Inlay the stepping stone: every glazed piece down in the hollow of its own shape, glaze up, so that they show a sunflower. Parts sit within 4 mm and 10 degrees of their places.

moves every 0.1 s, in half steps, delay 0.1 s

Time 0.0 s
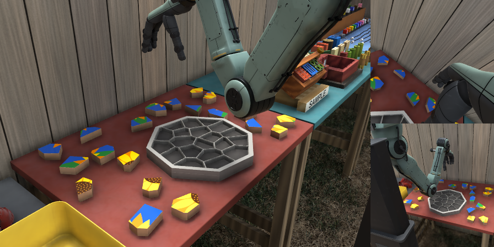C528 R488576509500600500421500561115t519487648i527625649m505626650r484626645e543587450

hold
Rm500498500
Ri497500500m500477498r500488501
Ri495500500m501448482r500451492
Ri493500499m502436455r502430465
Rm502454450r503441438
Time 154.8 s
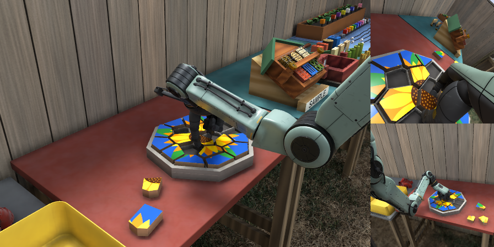C528 R519639486500600500564500576022t520526649i520581650m508554575r487552567e570594409

Rt500499500i500500499
R500498500i500501500
R500494500t500496500i499504500
R499488497t500493500i500510500m500499506r500498505
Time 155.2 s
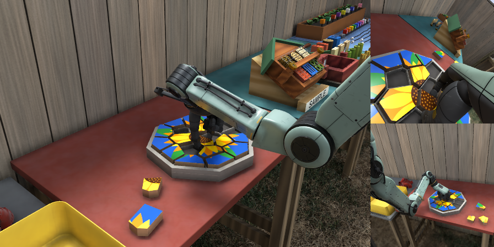C528 R519639486500600500564500576025t520524649i520583650m508554575r487552567e570594409

R497480493502500501500t500490500i500512500m500499507r500496508
R492474483502498501500t500490500i500512500m500500507r500497509
R482478458503492502500t500489500i500511500m499500507r500499507
R472486432504490505500t500489500i500511500m499500507
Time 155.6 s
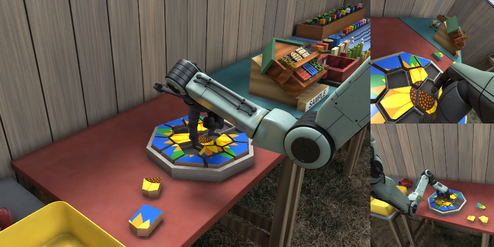C528 R518635484499600500564500577040t520515649i520595650m508553582r487548575e570594408

R462490411504486505500t500489500i500511500r500500503
R454492397505484508500t500491500i500509500
R453496394505484508500t499495500
R453496394505484508500t500499500
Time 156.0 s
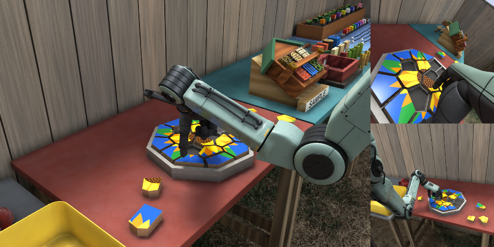C528 R509632466495600504556499583060t520501649i520609650m507553589r487548579e573598398

R453498394504484509500t500501500m500500501
R453502394502484508500
R452504393502482508500
R453508394502482508500
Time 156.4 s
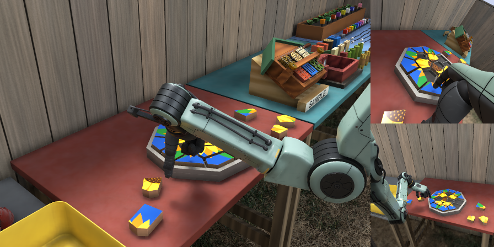C528 R499631443488599507545499589062t520500649i520611650m507553590r487548580e575600388

R453516394501484510500
R454522397501484510500
R458528407501484510500
R464528422500488507500
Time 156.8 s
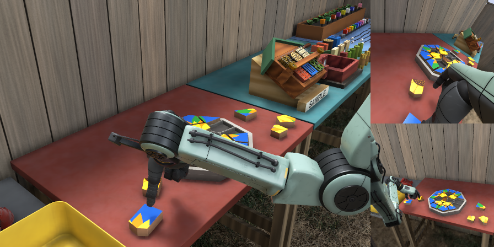C528 R488634419481598508533499594062t520500649i520611650m507553590r487548580e576601381

R477520450500492504500
R487510475
R495504492499498502500
hold
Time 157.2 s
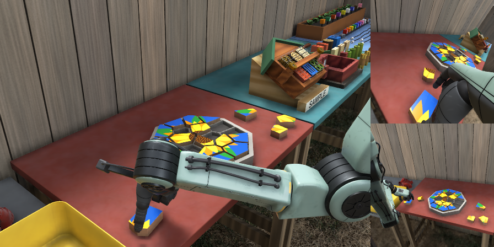C528 R482639407477597508528499596062t520500649i520611650m507553590r487548580e576600378

hold
R500512500497498501500t500503500i500497500
R500524500t500504500i500495500
R499526502t500504500i500495500
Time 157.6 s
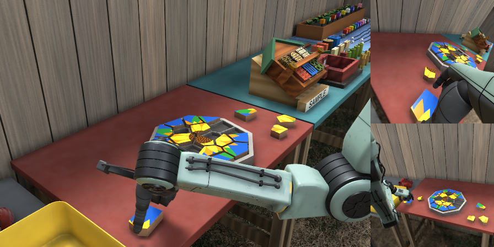C528 R482640407476597507527500596061t520501649i520611650m507553590r487548580e576601378

R499524502t500504500i500495500
R500514500t500504500i500495500
Rt500504500i500495500
Rt500504500i500495500
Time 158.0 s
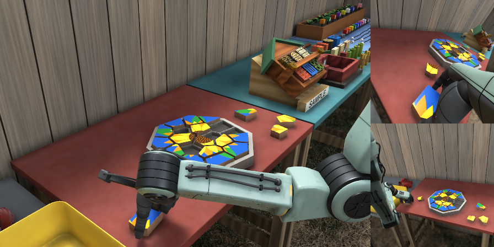C528 R482645407476597506526500596053t520506649i520604650m507553590r487548580e577601378

Rt500504500i499500500
Rt500504500i500501500
Rt500502500i501496500
Rt500509500i501488500m500500497r500500497
Rt501516499i502482499m501499496r500500496
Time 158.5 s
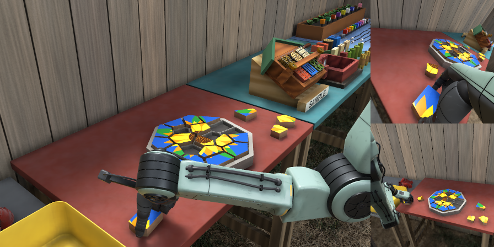C528 R482645407476597506526500596048t520510649i519602650m507553590r487548580e577601378

Rt501518499i501482499
Rt501520498i501482498m500500496r500500496
Ri501481498m500500496
Rm500500496r500500497
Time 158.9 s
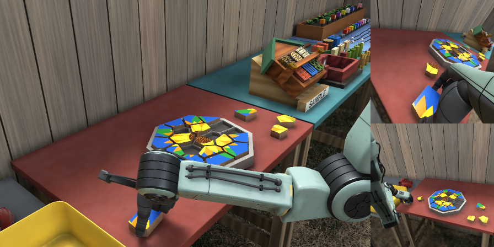C528 R482645407476597506526500596045t520511649i519599650m508552585r487548575e577601378

R502494501m500500496r500501497
R502484501
R500468500m500500496r500501497
R502456504
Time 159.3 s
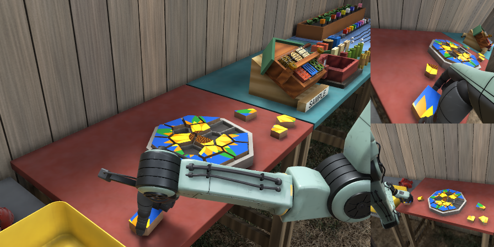C528 R482643407476597506526500596045t519511649i519599650m508552580r487549571e577601378

R510456518500502500500m500501497r500501498
R519464538500504500500
R532468565500506500500m500502498r500501498
R544470587500510500500
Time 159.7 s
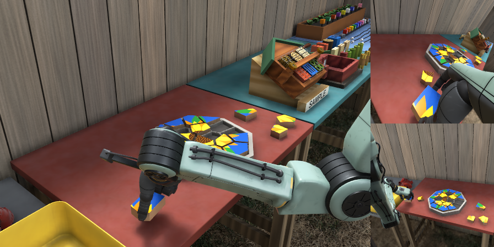C528 R484635411476597506528501596046t519511649i519599650m508553577r487550569e577601379

R551476599500512500500
R551480602500512500500
R551486602500512500500
R551490602503512499500
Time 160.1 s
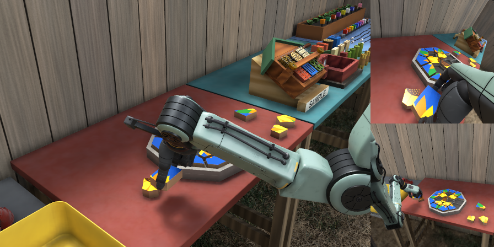C528 R495629432476597507535502594046t519511649i519599650m508554575r487551567e582602384

R551494602503512499500
R551496602503512499500
R551498602503512499500
R551500602503512499500
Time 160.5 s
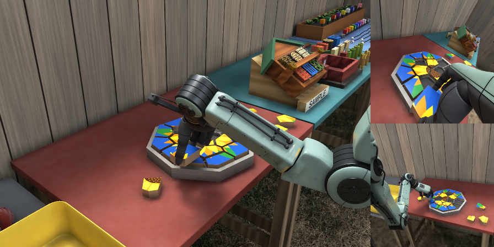C528 R506628455477597509543501590046t519511649i519599650m508554575r487551567e585603390

R550502603502512501500
R550502603502512501500
R550502603503512499500
R551504602501514498500
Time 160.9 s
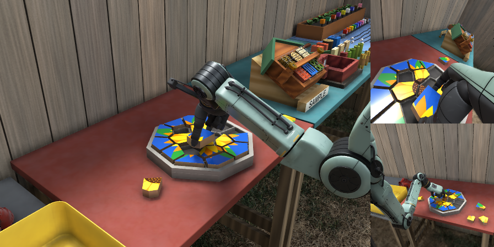C528 R518628478478597511551502586046t519511649i519599650m508554575r487551567e585602396

R551504602501514498500
R550506601503512499500
R543504592503510499500
R537504576502508501500
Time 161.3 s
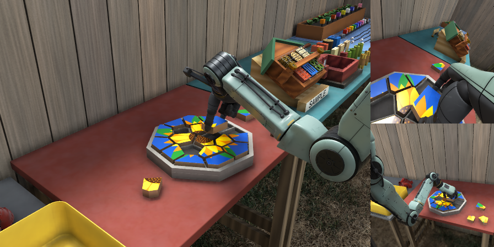C528 R530630500480597513559501581046t519511649i519599650m508554575r487551567e584600406

R524502548502506501500
R511498524
R502498508
hold
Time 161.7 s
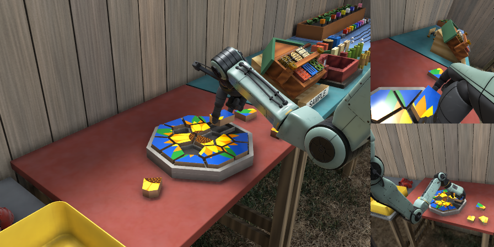C528 R536630512480597514562502578046t519511649i519599650m508554575r487551567e583597412

hold
R497504501
R494512501
R496516500
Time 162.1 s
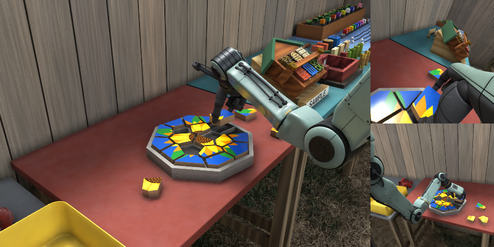C528 R536631512480597515562501578046t519511649i519599650m508554575r487551567e583597412

R498518499
R500518500
R500516500
R500512500
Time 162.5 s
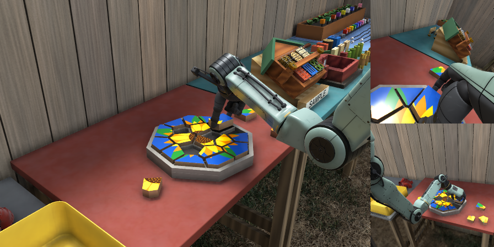C528 R535635512480597515562501578046t519511649i519599650m508554575r487551567e583598412

R501512498
R501508498
R500506500
hold
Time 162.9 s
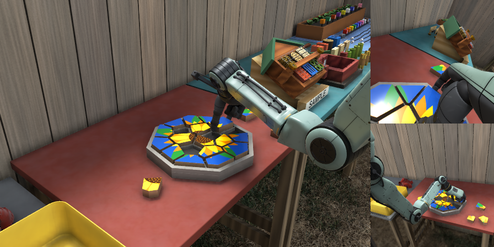C528 R535638512480597515562501578046t519511649i519599650m508554575r487551567e584598411

hold
hold
R501500498t500510500i501490500
Rt499500500i500499500
R500500500t500499500i500501500
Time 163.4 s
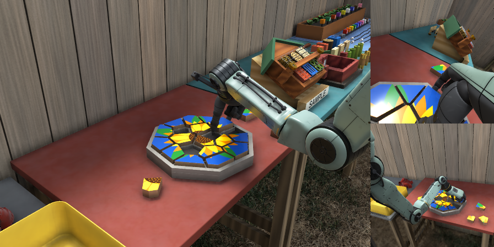C528 R535638513480597515562501578047t519511649i519599650m508554575r487551567e584598411

R500500500
Rt501500500i500501500
Rt500499500i500501500
R500494500501500498500t500495500i500505500m500500501r500500501
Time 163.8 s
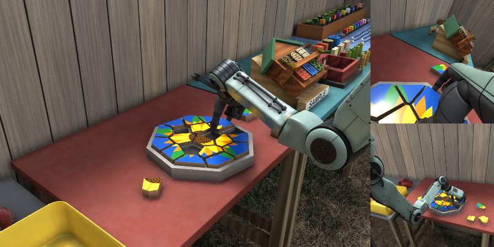C528 R535639513480597515562501578050t519509649i518601650m508554575r487551567e584598411

R500488500t501492500i501508500m500499506r500498506
R502480501501500498500t501495500m500499507r500497507
R506474506501502498500t500498500i501503500m500500507r500498508
R520478525498508496500m500500507r500500506
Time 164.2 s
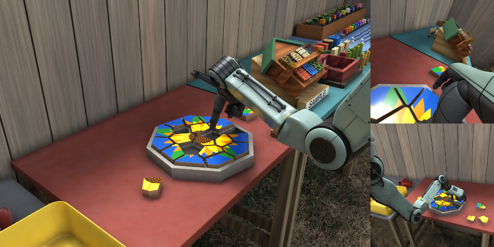C528 R535635513481597516562500578059t520503649i519609650m508553581r487548573e583598411

R535484546493514493500m500499506r500500505
R550486570490522489500t500501500m500499505
R560490584489526488500
R562496582489526488500
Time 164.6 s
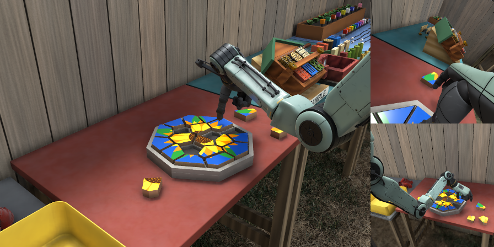C528 R545632524489599512572500569059t519503649i520609650m508552589r487548579e580593421

R559502575489524488500
R552508564489520491500
R540514552492516495500
R533520545494514494500
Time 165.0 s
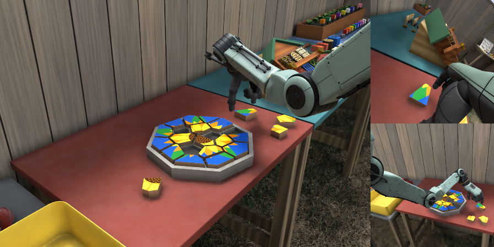C528 R557633540497600504583500556058t519503649i520609650m508552589r487548579e576581439

R527522536496512495500
R518522523497508498500
R510518511498504499500
R505508503
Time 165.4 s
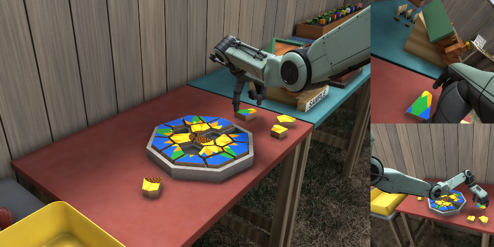C528 R563638546500600500587500550058t519503649i520609650m508552589r487548579e575570450

hold
hold
hold
R502512501t500504500i500498500
R503524502500498500500t500505500i500496500
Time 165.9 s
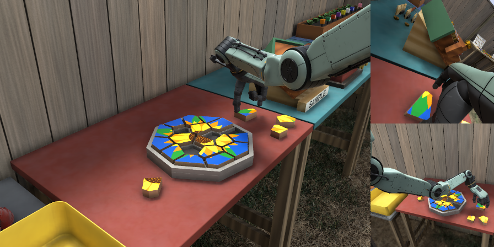C528 R563639547500600500587499549058t519503649i520609650m508552589r487548579e575569451

R502528501t500505500i500496500
R500524500t500505500i500496500
R500514500t500505500i500496500
Rt500505500i500496500
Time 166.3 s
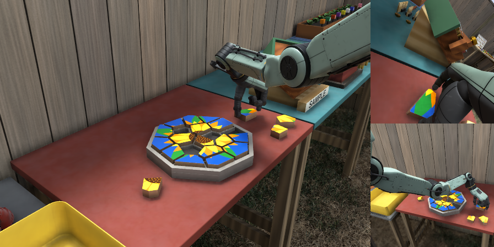C528 R564644547500600500587499550050t519509649i520604650m508552589r487548579e575568452

Rt500504500i500496500
Rt500504500i500496500
Rt500499500i500495500
Rt500499500i500500499
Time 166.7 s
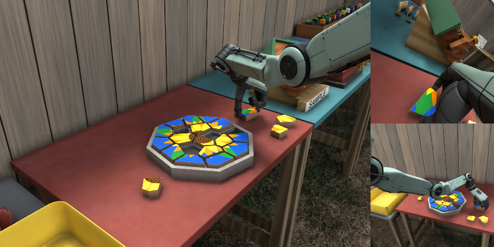C528 R564645547500600500587499550043t519513649i520599650m508552589r487548579e575568452

Rt500507500i500494500m500500499r500501499
Rt501515499i501488499m500500496r500500497
Rt501520498i502483499r500500496
Rm500500496
Rt501520498i502481498m500500496r500500497
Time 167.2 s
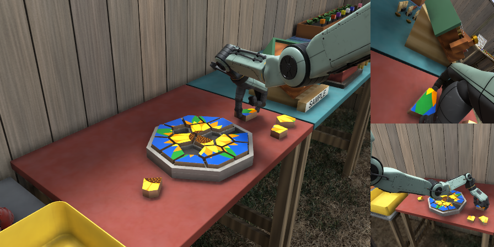C528 R564645547500600500587499550041t520515649i520597650m508553586r487548576e575568452

Rm500500496r500500497
R500494500m500500496r500500497
R500484500m500500496r500501497
R500470500m500500496r500501497
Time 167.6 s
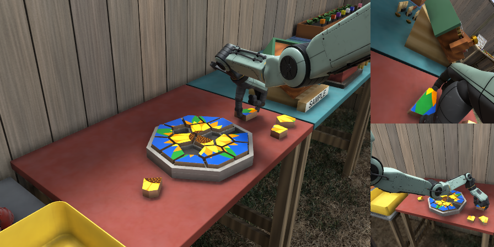C528 R564644547500600500587499550040t519516649i520597650m508553581r487548572e575568452

R498460499499498502500
R499464494500490500500m500501497r500501497
R496474491500482500500
R491486485500468500500
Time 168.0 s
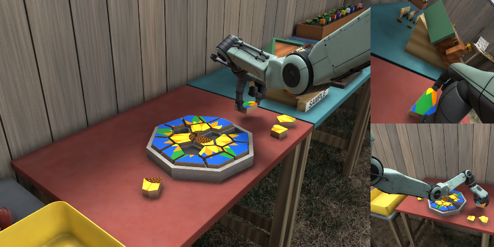C528 R563637546500600500584500555041t519516649i520597650m508553576r487550569e576572449

R490492479500456500500r499502499
R490496475500452500500
R490494475500450500500
R488494474500448500500
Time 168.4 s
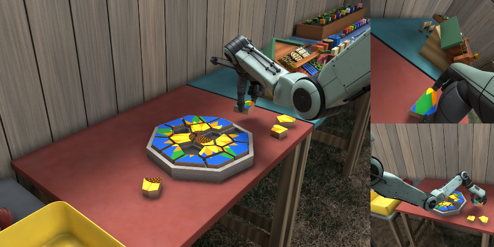C528 R561635542500600500561500579041t519516649i520597650m508554576r486552567e581583439

R487492473500448500500
R486486474502448501500
R487482475501446503500
R488482474499446502500
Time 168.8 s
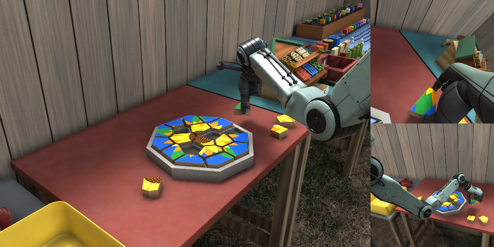C528 R558632536500600501525499597041t519516649i520597650m508554576r486552567e587591429

R488480474500448500500
R488482474500448500500
R487486475497448501500
R487492475497448501500
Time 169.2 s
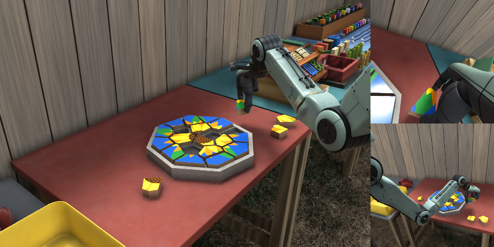C528 R555629530500600501484499599041t519516649i520597650m508554576r486552567e592595423

R490496475499448502500
R488500474499448502500
R488500474500448500500
R487500475500448500500
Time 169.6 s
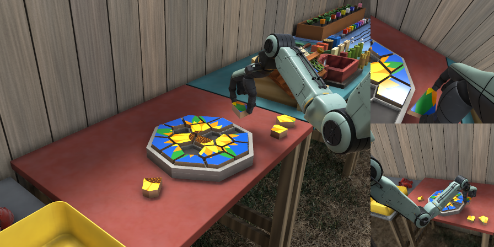C528 R552628524500600501447500585041t519516649i520597650m508554576r486552567e596596422

R487500475497448501500
R487502475497446501500
R488502474497446501500
R488502474497448501500
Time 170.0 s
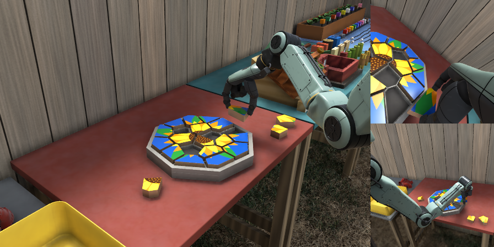C528 R549628519500600501417499556041t519516649i520597650m508554576r486552567e597595425

R487502475498448499500
R487502475498448499500
R488504474497448501500
R488504474497448501500
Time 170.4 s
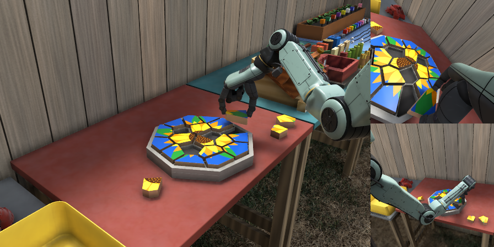C528 R546629513500600501402500519041t519516649i520597650m508554576r486552567e597592430

R488504474498448499500
R486502474498448499500
R486502474500448500500
R489504476500454500500
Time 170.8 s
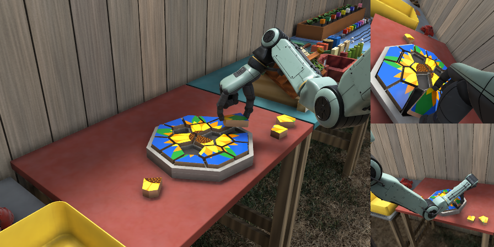C528 R543630507500600500402500479041t519516649i520597650m508554576r486552567e594588436

R493502481498462499500
R496500488498476499500
R496498495498488499500
hold
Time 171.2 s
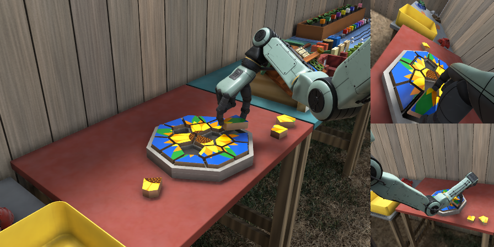C528 R542630504500600500410500455041t519516649i520597650m508554576r486552567e591585440

hold
hold
R502504501
R502512501
R502516501
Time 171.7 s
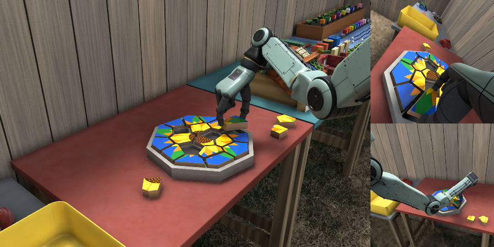C528 R542631504500600500411500455041t519516649i520597650m508554576r486552567e591584441

R502518501
R500518500
R501516498
R501514498
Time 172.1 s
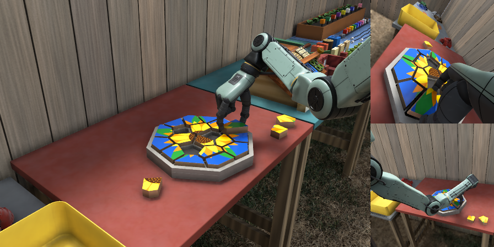C528 R542635504500600500411500455041t519516649i520597650m508554576r486552567e591584441

R500512500
R500510500
R500506500
hold
